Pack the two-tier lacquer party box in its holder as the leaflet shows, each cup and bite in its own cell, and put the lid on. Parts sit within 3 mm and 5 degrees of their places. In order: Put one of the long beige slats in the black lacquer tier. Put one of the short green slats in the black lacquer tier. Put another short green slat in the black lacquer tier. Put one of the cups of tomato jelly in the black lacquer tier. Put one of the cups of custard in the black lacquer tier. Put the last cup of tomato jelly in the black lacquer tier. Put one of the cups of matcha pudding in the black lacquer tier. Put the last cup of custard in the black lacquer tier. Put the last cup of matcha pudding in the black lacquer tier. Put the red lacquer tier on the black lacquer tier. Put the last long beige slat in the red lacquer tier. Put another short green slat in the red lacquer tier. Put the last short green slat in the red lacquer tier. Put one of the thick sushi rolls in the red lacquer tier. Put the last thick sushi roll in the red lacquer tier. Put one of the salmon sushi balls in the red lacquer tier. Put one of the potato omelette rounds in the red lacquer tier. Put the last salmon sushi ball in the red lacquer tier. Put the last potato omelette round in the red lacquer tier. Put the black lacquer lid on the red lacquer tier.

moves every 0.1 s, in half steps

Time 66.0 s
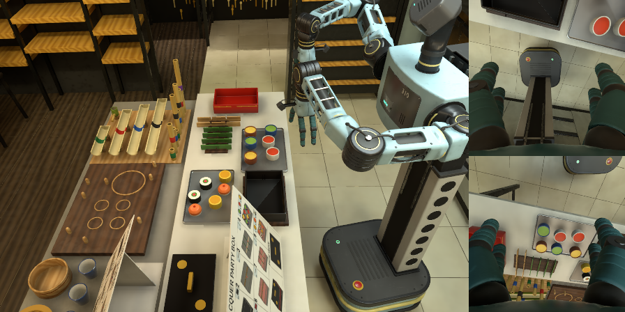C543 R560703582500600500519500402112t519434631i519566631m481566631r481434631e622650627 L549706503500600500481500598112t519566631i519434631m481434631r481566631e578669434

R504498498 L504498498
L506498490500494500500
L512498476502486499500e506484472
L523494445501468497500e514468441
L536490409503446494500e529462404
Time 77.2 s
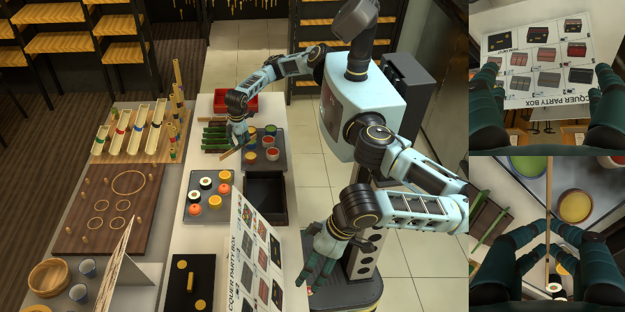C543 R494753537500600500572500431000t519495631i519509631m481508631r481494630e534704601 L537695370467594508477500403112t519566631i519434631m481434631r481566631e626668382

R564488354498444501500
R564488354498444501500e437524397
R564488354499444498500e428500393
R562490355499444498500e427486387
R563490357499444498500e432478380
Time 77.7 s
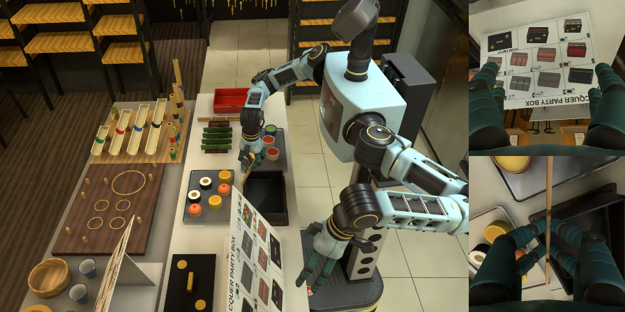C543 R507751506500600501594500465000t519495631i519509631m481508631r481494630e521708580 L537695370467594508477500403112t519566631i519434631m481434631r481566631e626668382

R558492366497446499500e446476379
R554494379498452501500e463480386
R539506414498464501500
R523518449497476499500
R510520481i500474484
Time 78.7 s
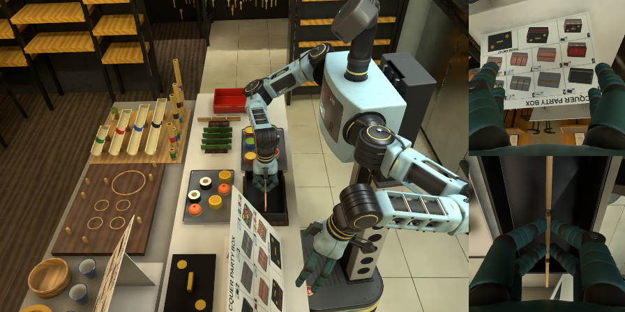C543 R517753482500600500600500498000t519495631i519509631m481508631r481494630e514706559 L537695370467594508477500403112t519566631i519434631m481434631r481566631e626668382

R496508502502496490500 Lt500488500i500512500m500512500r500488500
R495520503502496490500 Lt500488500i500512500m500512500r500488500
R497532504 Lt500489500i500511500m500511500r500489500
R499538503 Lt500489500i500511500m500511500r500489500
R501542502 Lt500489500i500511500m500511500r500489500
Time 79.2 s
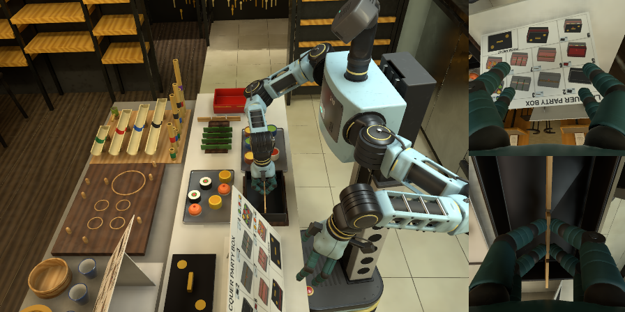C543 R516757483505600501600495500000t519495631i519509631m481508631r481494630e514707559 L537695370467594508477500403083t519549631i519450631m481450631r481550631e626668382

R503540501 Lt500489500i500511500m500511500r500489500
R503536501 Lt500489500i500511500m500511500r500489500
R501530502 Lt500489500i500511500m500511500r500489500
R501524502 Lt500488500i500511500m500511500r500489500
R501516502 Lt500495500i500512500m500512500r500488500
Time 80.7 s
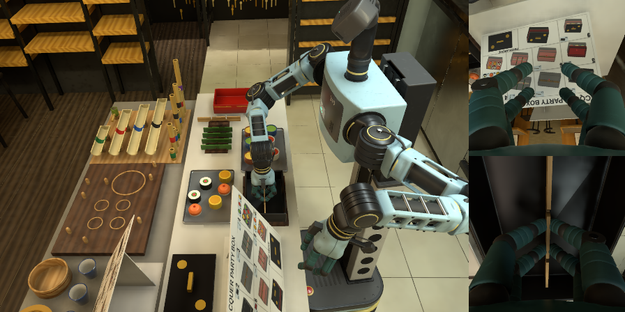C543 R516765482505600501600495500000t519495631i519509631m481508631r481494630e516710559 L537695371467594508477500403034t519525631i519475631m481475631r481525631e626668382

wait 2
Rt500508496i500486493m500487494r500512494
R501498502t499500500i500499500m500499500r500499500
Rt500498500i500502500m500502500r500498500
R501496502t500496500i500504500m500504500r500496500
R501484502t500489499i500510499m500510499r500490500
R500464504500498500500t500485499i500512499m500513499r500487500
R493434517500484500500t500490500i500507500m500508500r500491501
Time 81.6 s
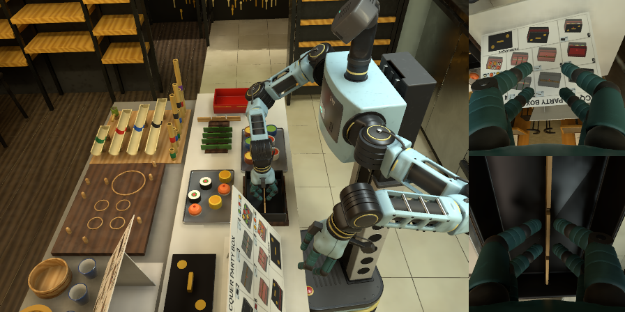C543 R516763483505600501600495500019t518483631i519518631m481517631r481484631e516709559 L537695371467594508477500403034t519525631i519475631m481475631r481525631e626668382

R481414537498468501500
R455430573499448503500
R434462607499434503500t500501500
R418492633501424502500
R412506643501420502500
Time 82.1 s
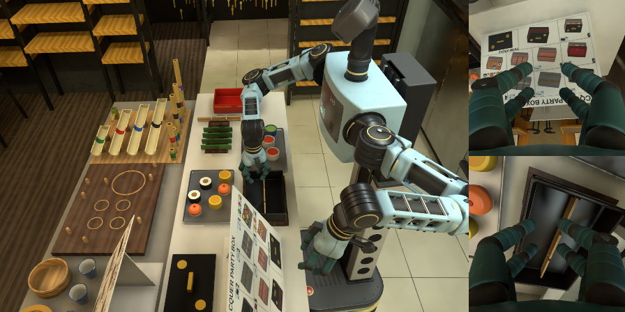C543 R506752497503600501594497535025t518479631i519521631m481521631r481480631e513700573 L537695371467594508477500403034t519525631i519475631m481475631r481525631e626668382

R410510644499420503500
R412512643499420503500
R410510644499420503500
R410512644499418503500
R410512644499418503500
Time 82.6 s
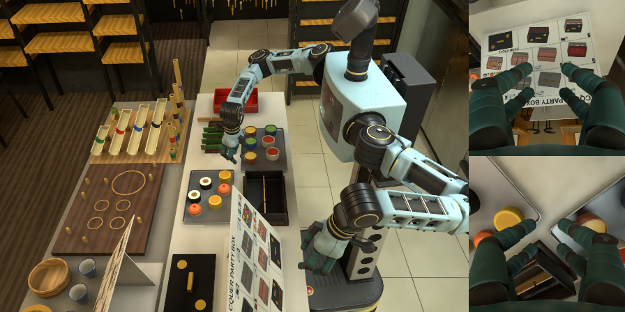C543 R487754527501600501560498580025t518480631i519521631m481521631r481480631e520692594 L537695371466594508477500403034t519525631i519475631m481475631r481525631e626668382

R412512643499418503500
R416512637498422501500
R424512626498430501500
R444520590498446501500
R466526556499464503500
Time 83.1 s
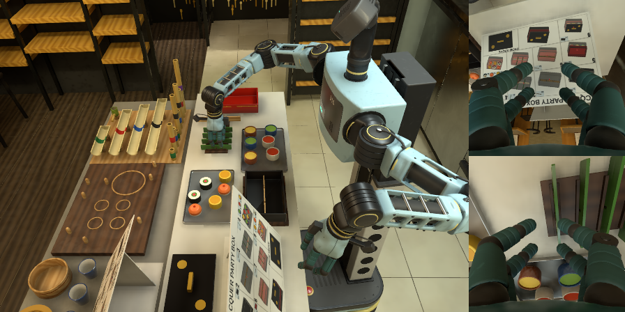C543 R470757553501600500511500599025t518480631i519521631m481521631r481480631e526687603 L537695371467594508477500403034t519525631i519475631m481475631r481525631e626668382

R487524523499480503500
R497514508
hold
hold
hold
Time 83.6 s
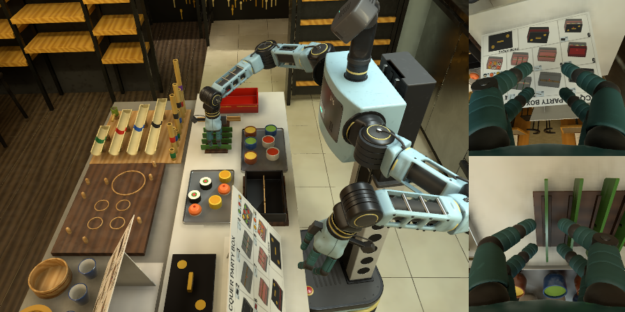C543 R468761556500600500502500600025t518480631i519521631m481521631r481480631e526688603 L537695371467594508477500403034t519525631i519475631m481475631r481525631e626668382

R503504501t500505500i500494500m500495500r500506500
R502512499
R502524499t500505500i500494500r500506500
R502530499t500505500i500494500m500495500r500506500
R503530501t500505500i500494500r500506500
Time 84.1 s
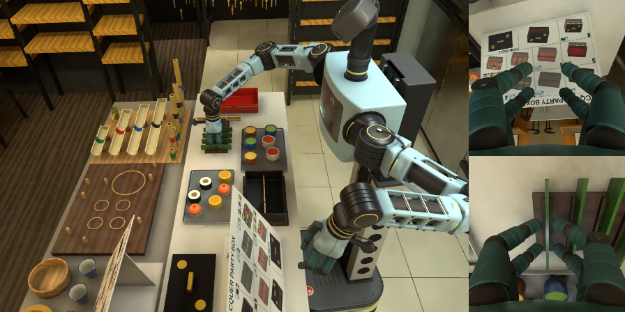C543 R468764556500600500502500600010t518487631i519513631m481515631r481487631e526689602 L537695371467594508477500403034t519525631i519475631m481475631r481525631e626668382

R503524501t500505500i500494500m500495500r500506500
Rt500505500i500494500m500495500r500506500
Rt500505500i500494500m500495500r500506500
Rt500505500i500499499m500495500r500501499
R501500502t500501500i500497499m500499500r500503499
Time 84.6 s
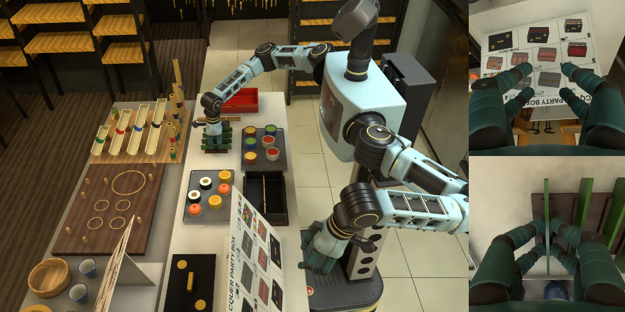C543 R468767556500600500502500600001t518492632i519510632m481510632r481492632e526690602 L537695371467594508477500403034t519525631i519475631m481475631r481525631e626668382

R501500502502500499500t500506496i500487494m500491495r500512494
R501498502t500512493i500478488m500482490r500521489
R501486502t500517491i500472484m500476486r500526484
R504470498t500516492
R513446482i500474485r500525485
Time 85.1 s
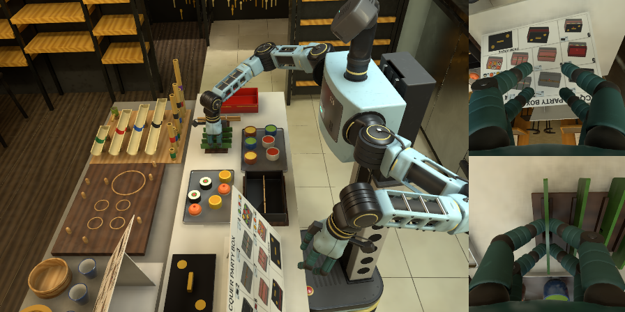C543 R468764556500600500502500600000t518493630i519507631m481508630r481494631e526690602 L537695371467594508477500403034t519525631i519475631m481475631r481525631e626668382

R528432458
R548440423
R565458391500500500500
R576474370
R580480363
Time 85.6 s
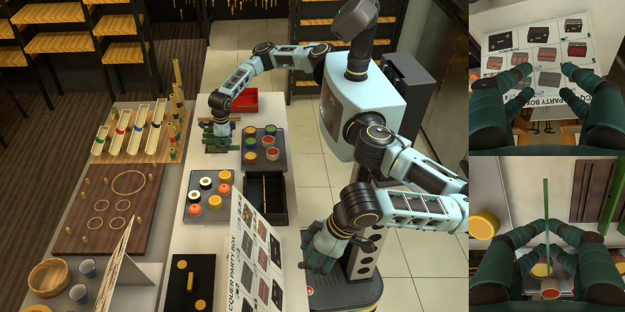C543 R479754537499600501502499600000t518493630i519507631m481508630r481494631e523688600 L537695371467594508477500403034t519525631i519475631m481475631r481525631e626668382

R582480363
R584482363e453514428
R583480362e452514417
R582482363e454518404
R583482364
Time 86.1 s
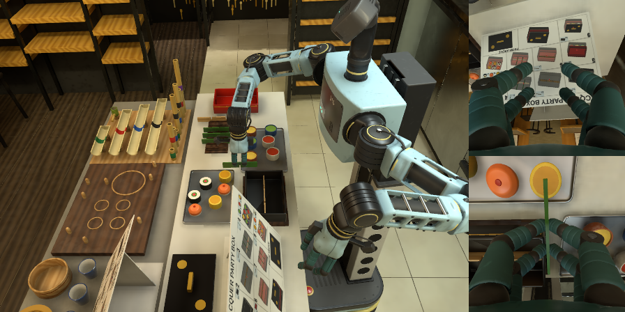C543 R496751508500600501502499600000t518493630i519507631m481508630r481494631e514692585 L537695371467594508477500403034t519525631i519475631m481475631r481525631e626668382

R583482364
R583480364
R581484365
R576496377
R566512393
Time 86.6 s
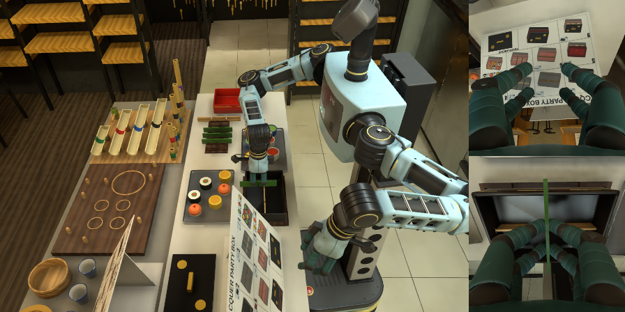C543 R512748480500600501502499600000t518493630i519507631m481508630r481494631e509696559 L537695370467594508477500403034t519525631i519475631m481475631r481525631e626668382

R545526431
R524534465
R509528491
hold
hold
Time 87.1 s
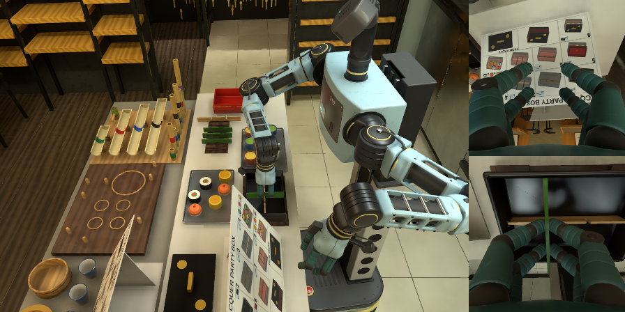C543 R516753474500600501502499600000t518493630i519507631m481508630r481494631e510698550 L537695371467594508477500403034t519525631i519475631m481475631r481525631e626668382

hold
hold
R501504502500502500500
R501510502503504501500
R501520502
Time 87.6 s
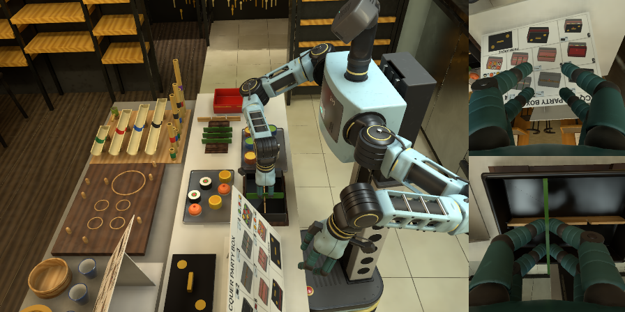C543 R516754474500600501504499600000t518493630i519507631m481508630r481494631e510699550 L537695371467594508477500403034t519525631i519475631m481475631r481525631e626668382

R501530502
R501536502500502500500
R502538504
R502538504
R502536504
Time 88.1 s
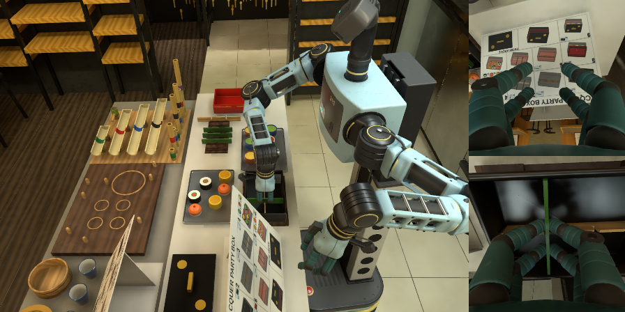C543 R516762474500600502505498600000t518493630i519507631m481508630r481494631e511701549 L537695371467594508477500403034t519525631i519475631m481475631r481525631e626668382

R501530502
R501524502
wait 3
Rt500512494i500480489m500482490r500518490
Rt500504498i500493497m500494497r500506497
R501500502t500499500i500501500m500501500r500499500
R501498502t500497500i500503500m500503500r500497500
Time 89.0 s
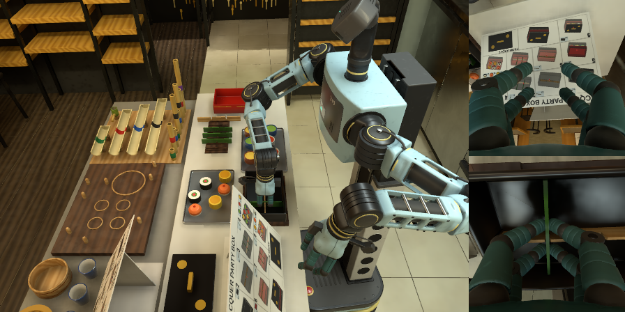C543 R516766474500600502505498600000t518492631i519509631m481510630r481493631e512703549 L537695371467594508477500403034t519525631i519475631m481475631r481525631e626668382

R502486504t500495500i500505500m500505500r500495500
R502470504t500487500i500513499m500513500r500486499
R497440511t500489501i500511500m500510501r500488500
R491418525t500493500i500507499m500506500r500492500
R472428562i500502500m500501500
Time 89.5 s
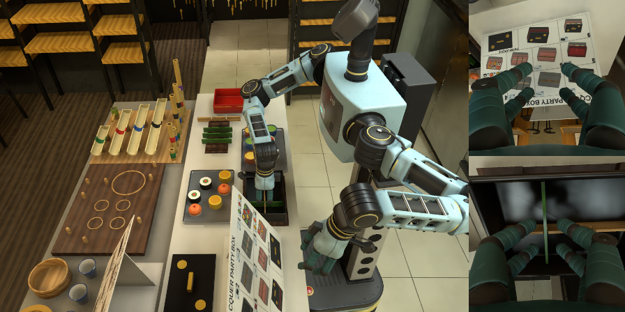C543 R515758475500600501505499600025t518480631i519520631m481521631r481480631e510700551 L537695371467594508477500403034t519525631i519475631m481475631r481525631e626668382

R452452597
R437482625500498500500
R432498637
R430506643
R430508643
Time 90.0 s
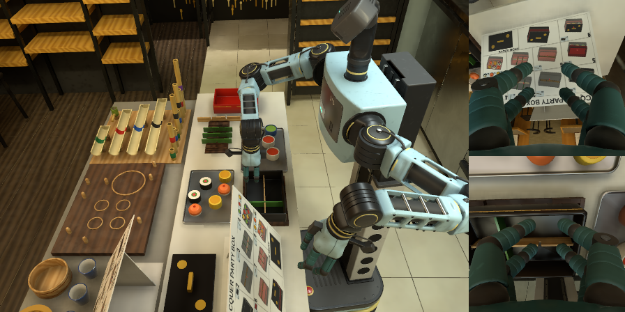C543 R503753498499600501504499600026t518479631i519521631m481521631r481480631e511694574 L537695371467594508477500403034t519525631i519475631m481475631r481525631e626668382

R429508641
R431508640
R431508640500498500500
R432508642
R430508643
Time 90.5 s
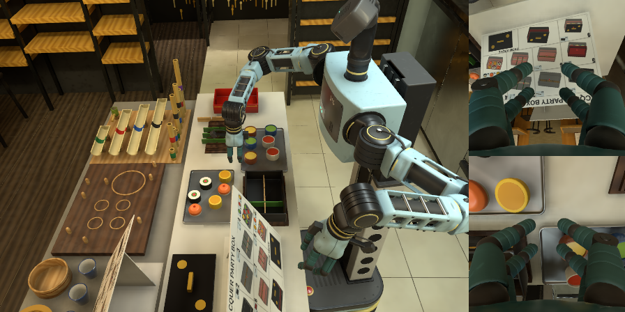C543 R488754527500600500503500600026t518479631i519521631m481521631r481480631e520689596 L537695371467594508477500403034t519525631i519475631m481475631r481525631e626668382

R430508643
R431510640
R430510638
R435510631
R442510618
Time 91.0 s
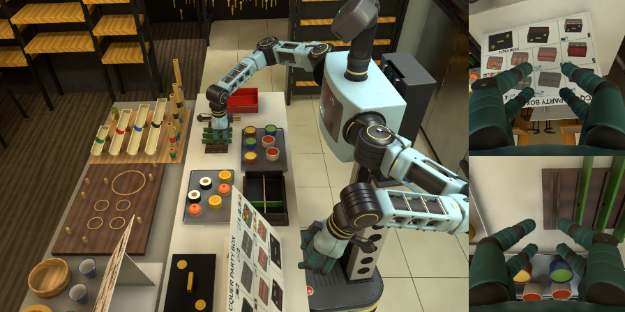C543 R473757555500600500503500600026t518479631i519521631m481521631r481480631e528685606 L537695371467594508477500403034t519525631i519475631m481475631r481525631e626668382

R460518584
R478524548
R491522518
hold
hold
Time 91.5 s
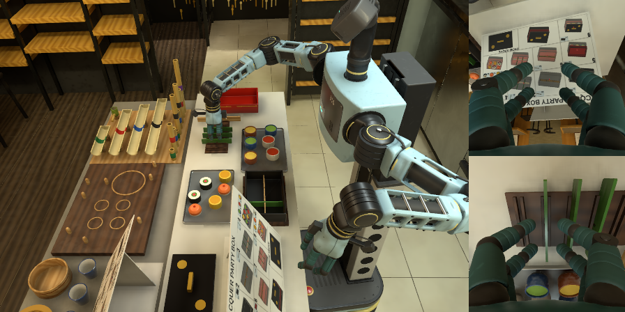C543 R468760566500600500503500600026t518479631i519521631m481521631r481480631e530686607 L537695371467594508477500403034t519525631i519475631m481475631r481525631e626668382

hold
hold
R503504501498498501500t500504500i500495500m500496500r500505500
R504512500
R504524500t500504500i500495500m500496500r500505500
R504532500500500500500t500504500i500495500m500496500r500505500
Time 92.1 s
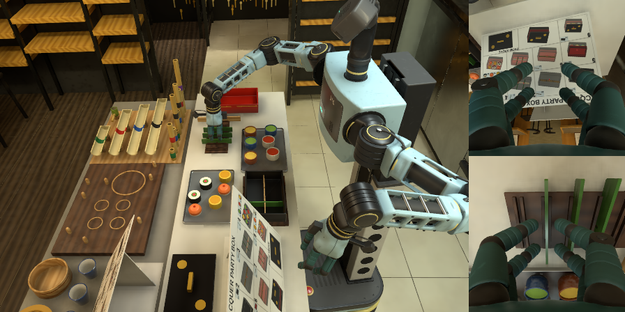C543 R468762566500600500502500600017t518483631i519516631m481517631r481484631e530686607 L537695371467594508477500403034t519525631i519475631m481475631r481525631e626668382

R503530501t500504500i500495500m500496500r500505500
R503522501t500504500i500495500m500496500r500505500
R503514501t500504500i500495500m500496500r500505500
Rt500504500i500495500m500496500r500505500
Rt500504500i500495500m500496500r500505500
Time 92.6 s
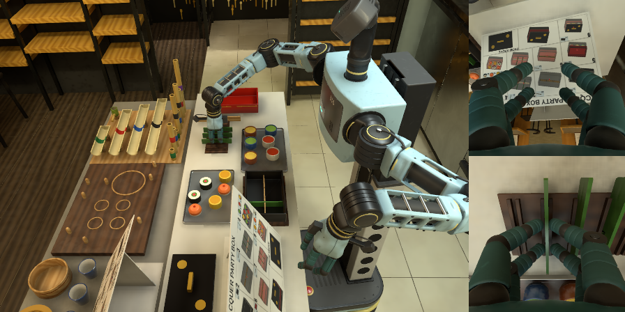C543 R468767566500600500502500600004t518489631i519509631m481511631r481491631e529688606 L537695371467594508477500403034t519525631i519475631m481475631r481525631e626668382

Rt500504500i500495500m500496500r500502500
Rt500504500i500500499m500496500r500500499
R501496502t500502499i500494498m500496499r500505498
R501484502t500508496i500484492m500487494r500515493
R504470495t500513492i500475486m500479488r500524487
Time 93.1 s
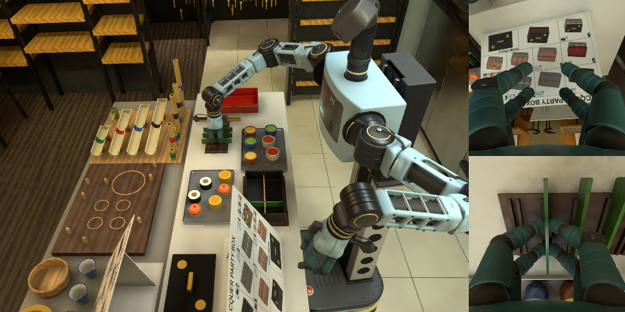C543 R468766566500600500502500600000t518492631i519508631m481508631r481492631e529688606 L537695371467594508477500403034t519525631i519475631m481475631r481525631e626668382

R522456468t500515491i500474484m500476485r500525485
R544452437t500515492i500475485m500477486
R564456403t500514493r500524486
R579464380
R588470366
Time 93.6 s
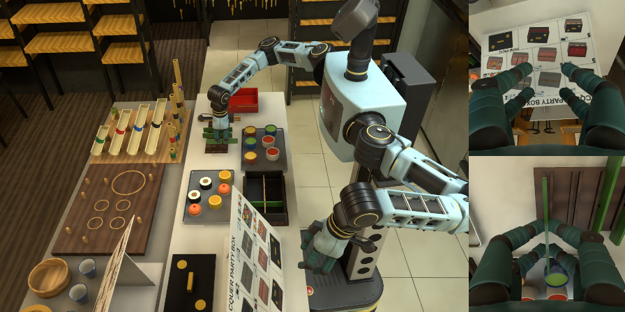C543 R477758553499600500502500600000t518493630i519507631m481508630r481494631e529686607 L537695371467594508477500403034t519525631i519475631m481475631r481525631e626668382

R591472360
R591472360e454518447
R592472361e448518435
R592472361e444518423
R592472361
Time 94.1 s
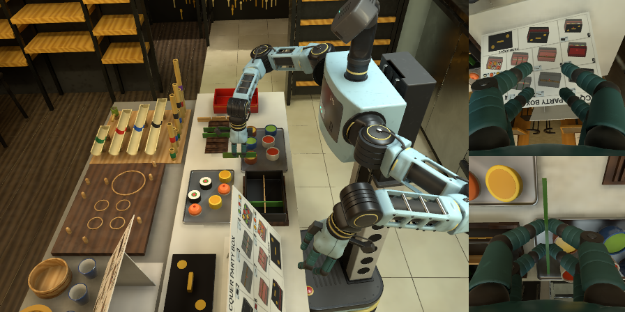C543 R496752524499600501502500600000t518493630i519507631m481508630r481494631e520690596 L537695371467594508477500403034t519525631i519475631m481475631r481525631e626668382

R592472361
R591476364
R585486374
R575502389
R551520426
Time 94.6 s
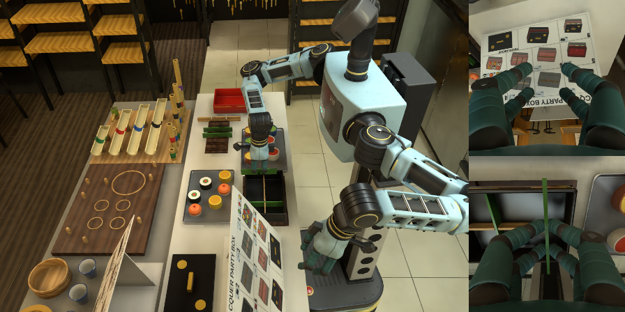C543 R513748496499600501502499600000t518493630i519507631m481508630r481494631e511695572 L537695370467594508477500403034t519525631i519475631m481475631r481525631e626668382

R530532462
R511528490
hold
hold
hold
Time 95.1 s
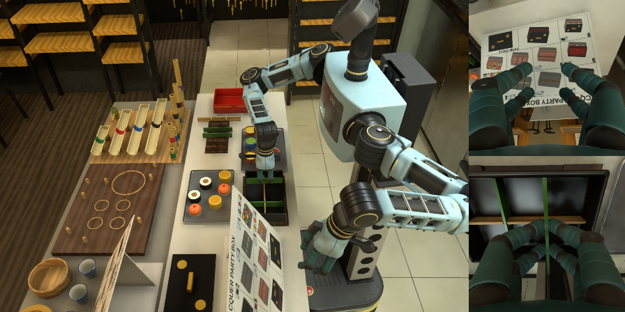C543 R517753491500600500502500600000t518493630i519507631m481508630r481494631e511698567 L537695371467594508477500403034t519525631i519475631m481475631r481525631e626668382

hold
R503504501502502499500
R500510500505504497500
R500522500505506497500
R500530500
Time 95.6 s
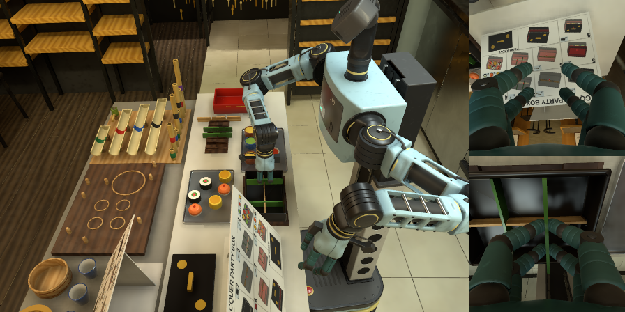C543 R517755491501600502504498600000t518493630i519507631m481508630r481494631e511699566 L537695371467594508477500403034t519525631i519475631m481475631r481525631e626668382

R501538502
R504540503
R502540504
R502536504
R501530502
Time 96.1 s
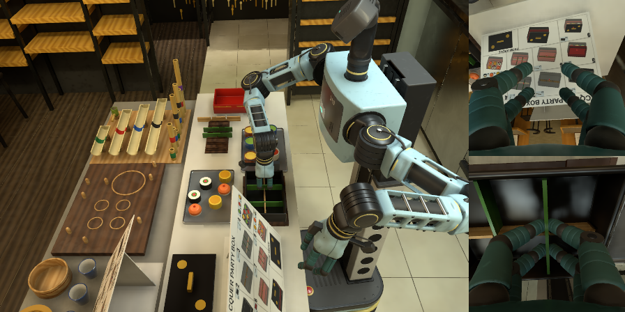C543 R517763491501600503505497600000t518493630i519507631m481508630r481494631e512702566 L537695371467594508477500403034t519525631i519475631m481475631r481525631e626668382

R501524502
R503516501m500476485
hold
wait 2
R501500502t500507497i500487494m500487494r500513494
Rt500501500i500501500m500501500r500501500
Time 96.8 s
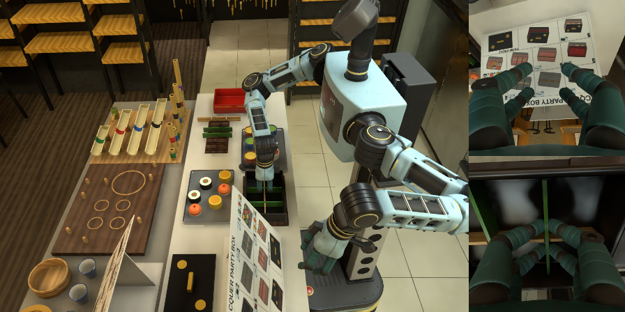C543 R517766491501600503505497600000t518492630i519507631m481508630r481493631e513703566 L537695371467594508477500403034t519525631i519475631m481475631r481525631e626668382

Rt500498500i500502500m500502500r500498500
R502498504t500496500i500504500m500504500r500496500
R502486504t500489500i500512499m500510499r500487499
R503470505500504500500t500488501i500512500m500511500r500487500
R505450513500524504500t500493501i500508500m500508500r500491500
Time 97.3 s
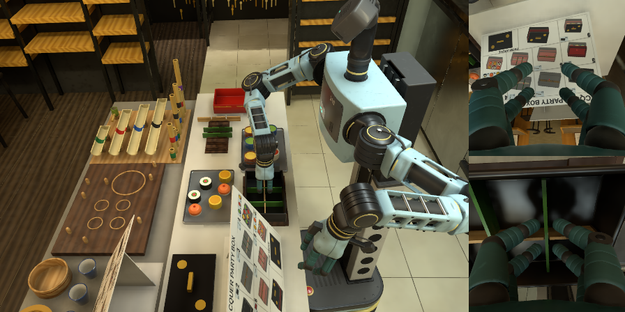C543 R517764491501600503505497600019t518482630i519517631m481517631r481483631e512702566 L537695371467594508477500403034t519525631i519475631m481475631r481525631e626668382

R509440527501546511500
R514448549504568516500m500501500
R517462568505580518500
R520478582508588516500
R522486585510590515500
